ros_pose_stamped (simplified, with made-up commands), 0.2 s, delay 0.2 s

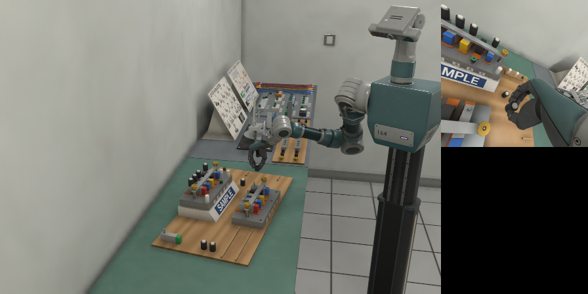R 123 -537 127, 0 0 -100, 5 -100 0, 13, tips 15 34 123, 24 61 125, 6 62 124, -10 41 58, -21 40 53. Base. Camera 1581 572 959, -69 -62 -38, -67 74 -1
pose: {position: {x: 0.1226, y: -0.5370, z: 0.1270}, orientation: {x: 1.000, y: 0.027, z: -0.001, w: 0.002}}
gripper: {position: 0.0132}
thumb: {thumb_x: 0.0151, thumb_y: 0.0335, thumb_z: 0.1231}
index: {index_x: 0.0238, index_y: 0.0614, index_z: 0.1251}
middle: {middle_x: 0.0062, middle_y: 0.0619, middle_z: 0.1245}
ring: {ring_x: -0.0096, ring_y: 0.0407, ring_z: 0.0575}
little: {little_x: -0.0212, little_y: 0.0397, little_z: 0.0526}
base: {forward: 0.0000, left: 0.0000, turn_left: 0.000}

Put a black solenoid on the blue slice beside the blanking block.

pose: {position: {x: 0.1784, y: -0.5061, z: 0.1359}, orientation: {x: 0.999, y: -0.039, z: -0.002, w: -0.001}}
gripper: {position: 0.0000}
thumb: {thumb_x: 0.0164, thumb_y: 0.0483, thumb_z: 0.1179}
index: {index_x: 0.0223, index_y: 0.0532, index_z: 0.1226}
middle: {middle_x: 0.0059, middle_y: 0.0537, middle_z: 0.1211}
ring: {ring_x: -0.0105, ring_y: 0.0423, ring_z: 0.0560}
little: {little_x: -0.0213, little_y: 0.0408, little_z: 0.0519}
base: {forward: 0.0000, left: 0.0001, turn_left: 0.000}
